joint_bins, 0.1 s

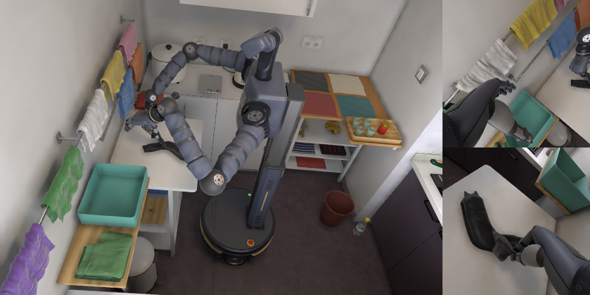R joints 94 12 -136 68 -41 37 120, 569 -70 91, -1 -26 -96, 4 96 -26, 0, tips 12 42 125, 17 54 126, 6 45 63, -10 43 56, -22 42 51. L joints 73 63 -41 113 76 -86 24, 525 279 442, 8 -2 -100, -94 32 -8, 96, tips 15 12 123, 21 -106 124, 4 -106 125, -13 -107 122, -28 -103 103. Torso joints 848. Base. Camera 257 1202 1370, -4 -69 -73, -99 -4 9

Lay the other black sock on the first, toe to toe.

126 126 128 124 128 130 126 2 128 128 128 128 128 128 128 128 128 128 128 128 128 128 128 128 128 128 128 128 128 128 255 128 128 128 128 128 128 128 128 128 128 128 128 128 128 128 128 128 128 128
